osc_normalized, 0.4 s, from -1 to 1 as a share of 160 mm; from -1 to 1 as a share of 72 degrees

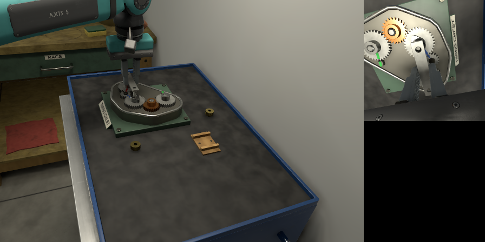R 618 123 1059, 0 0 -100, -97 26 0, 17. Camera 271 -518 1467, 52 61 -60, 80 -60 8

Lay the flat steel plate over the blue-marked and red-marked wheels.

[-0.003, -0.003, -0.051, 0.000, 0.000, 0.000, 0.99]
